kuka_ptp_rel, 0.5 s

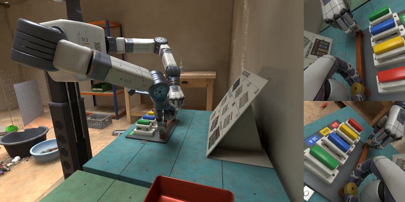R joints 81 37 -106 88 117 -45 -62, 516 -88 860, 0 -1 -100, -9 100 -1, 20, tips 15 30 124, 24 64 125, 6 65 125, -10 42 57, -21 41 52. L joints 91 43 -121 102 92 -24 -12, 509 112 859, 0 1 -100, -39 92 1, 19, tips 17 -29 124, 24 -62 125, 6 -64 125, -10 -41 57, -21 -41 51. Torso joints 725. Base. Camera 734 -684 1138, -38 89 -25, 92 38 -5

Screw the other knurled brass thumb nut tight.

R: PTP_REL {A1 10.26, A2 0.40, A3 -15.92, A4 11.00, A5 -27.14, A6 20.63, A7 52.73}
R: GRIP(5.2)
L: PTP_REL {A1 -12.24, A2 -5.88, A3 19.42, A4 -17.56, A5 22.46, A6 -33.40, A7 -58.60}
L: GRIP(4.4)
L: SET_thumb({thumb_x -1.4, thumb_y -0.6, thumb_z 0.0})
L: SET_ring({ring_x -0.9, ring_y -1.0, ring_z -1.3})
